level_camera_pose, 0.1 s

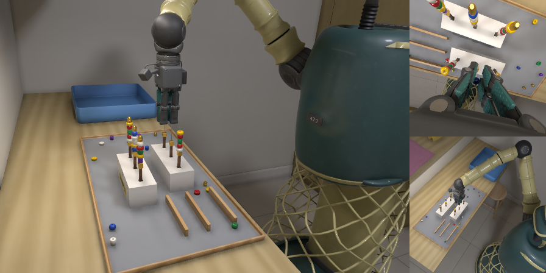R -87 305 877, 0 100 0, -40 0 92, 14. Camera 499, 2 38 93, 100 -6 0
R478576469500600500460500592014

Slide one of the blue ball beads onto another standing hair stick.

R479579469500600500460500592000
